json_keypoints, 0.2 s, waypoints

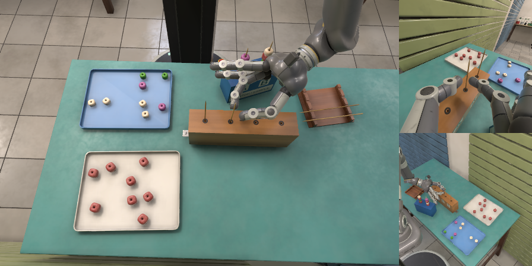R 496 247 965, 64 -67 -37, -71 -70 3, 13, tips 0 -19 176, 30 124 158, 0 17 179, -30 124 158. Base. Camera 797 183 1512, -36 -5 -93, -17 98 1
{"arm": {"points": [419.0, 326.8, 1009.3, 507.9, 258.1, 964.0, 484.6, 235.1, 965.2], "thumb": [0.0, -18.7, 176.0], "index": [30.3, 123.8, 157.7], "middle": [0.0, 17.3, 178.6], "ring": [-30.3, 124.0, 157.7]}, "base": [0.0, 0.0, 0.000]}

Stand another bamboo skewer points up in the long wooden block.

{"arm": {"points": [439.3, 359.8, 1050.0, 518.9, 292.6, 988.3, 494.5, 270.7, 989.5], "thumb": [0.0, -18.5, 176.0], "index": [30.3, 124.3, 157.2], "middle": [0.0, 16.6, 178.6], "ring": [-30.3, 124.0, 157.8]}, "base": [0.1, 0.0, 0.000]}
